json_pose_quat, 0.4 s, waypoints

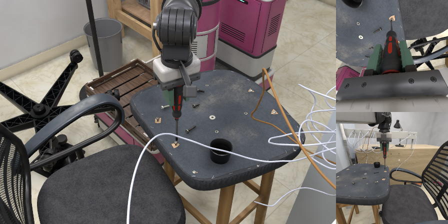R 574 559 842, 0 -1 -100, 96 -28 0, 30. Camera 1015 1031 1399, -48 -55 -69, -75 67 -1
{"arm": {"position": [0.574, 0.559, 0.842], "rotation": [0.002, 0.801, 0.599, -0.003], "gripper": 0.030}}

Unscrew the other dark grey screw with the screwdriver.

{"arm": {"position": [0.573, 0.558, 0.842], "rotation": [0.002, 0.987, 0.162, 0.000], "gripper": 0.000}}
